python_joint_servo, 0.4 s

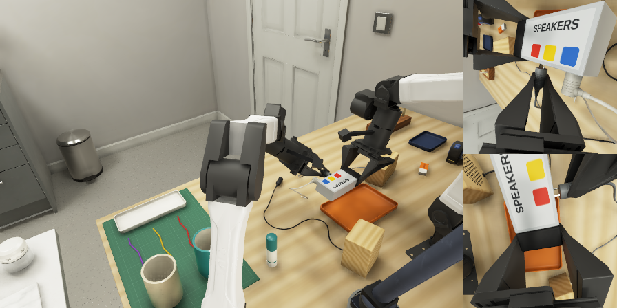R joints 6 -11 119 70 70 85, 274 -175 129, 1 35 -94, 98 19 8, 52. L joints 42 27 85 36 49 55, 309 -115 139, -15 -76 -63, -7 65 -76, 15. Camera -211 353 644, 78 -31 -54, -41 -91 -8
right.servo_j([0.113, -0.199, 2.073, 1.219, 1.219, 1.483])
right.gripper.move(0.052)
left.servo_j([0.738, 0.472, 1.484, 0.621, 0.850, 0.954])
left.gripper.move(0.015)

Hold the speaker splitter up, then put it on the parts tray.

right.servo_j([0.113, -0.198, 2.073, 1.214, 1.208, 1.492])
right.gripper.move(0.042)
left.servo_j([0.738, 0.464, 1.503, 0.607, 0.835, 0.958])
left.gripper.move(0.005)
